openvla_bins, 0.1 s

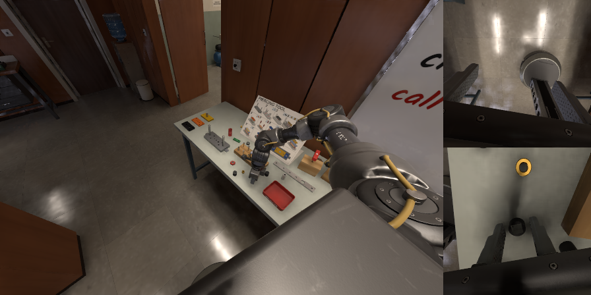R 185 180 846, 0 70 72, 44 -64 62, 37. L -574 132 259, 0 70 72, 88 -34 33, 110. Base. Head -28 46. Camera 748, 0 -70 -72

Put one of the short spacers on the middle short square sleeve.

128 128 128 128 128 128 31 128 128 128 128 128 128 255 128 128 128 128 128
